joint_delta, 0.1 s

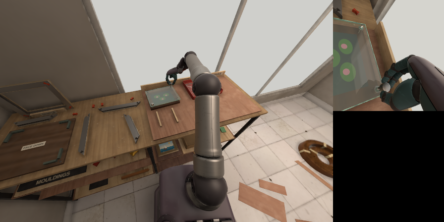R joints 3 55 1 44 35 69 -76, 731 78 86, 0 0 -100, 44 90 0, 12, tips 15 33 124, 24 60 125, 6 59 125, -10 43 55, -22 42 51. Torso joints 589. Base. Camera 20 150 610, 64 -3 -77, -5 -100 0

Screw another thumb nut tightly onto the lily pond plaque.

R500496503524502483489488t501515495i498493498m500493497r500500500l501499501 B500500500
